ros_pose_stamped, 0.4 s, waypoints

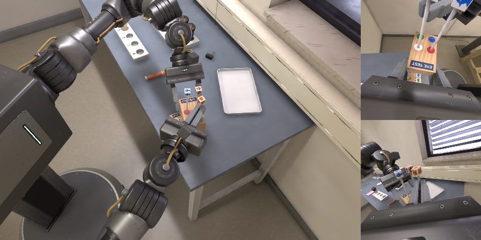R 506 321 300, 5 100 -5, 100 -5 0, 4. L 453 374 224, 45 -61 -65, -80 -60 -1, 60. Camera 638 -81 892, -23 49 -84, 91 42 0
right_pose: {position: {x: 0.5060, y: 0.3213, z: 0.2996}, orientation: {x: -0.526, y: -0.499, z: -0.498, w: 0.475}}
right_gripper: {position: 0.0036}
left_pose: {position: {x: 0.4534, y: 0.3737, z: 0.2237}, orientation: {x: 0.812, y: -0.409, z: 0.373, w: 0.185}}
left_gripper: {position: 0.0597}

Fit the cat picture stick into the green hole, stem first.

right_pose: {position: {x: 0.5062, y: 0.3208, z: 0.2954}, orientation: {x: -0.526, y: -0.500, z: -0.498, w: 0.475}}
right_gripper: {position: 0.0003}
left_pose: {position: {x: 0.4532, y: 0.3738, z: 0.2245}, orientation: {x: 0.811, y: -0.409, z: 0.375, w: 0.186}}
left_gripper: {position: 0.0498}
